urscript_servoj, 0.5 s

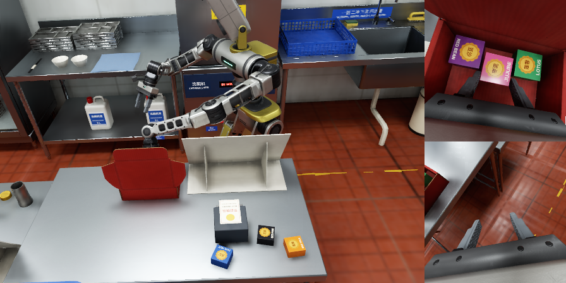R joints 40 45 -34 118 -134 90 33, 496 -215 954, 53 12 -84, 21 -98 0, 63. L joints 79 5 -103 40 -119 77 102, 633 169 838, 28 43 -86, 84 -54 0, 63. Torso joints 409. Base. Camera 964 1239 1867, -41 -68 -61, -84 54 -5
servoj([0.6944, 0.7853, -0.5906, 2.0530, -2.3409, 1.5666, 0.5706]) # right
rq_move(108) # right
servoj([1.3764, 0.0805, -1.7912, 0.7034, -2.0712, 1.3500, 1.7869]) # left
rq_move(108) # left
set_torso([0.409])
set_base([0.000, 0.000, 0.0000])

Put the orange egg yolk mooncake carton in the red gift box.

servoj([1.5702, 0.1868, -1.7214, 0.9071, -1.9869, 1.5432, 1.7359]) # left
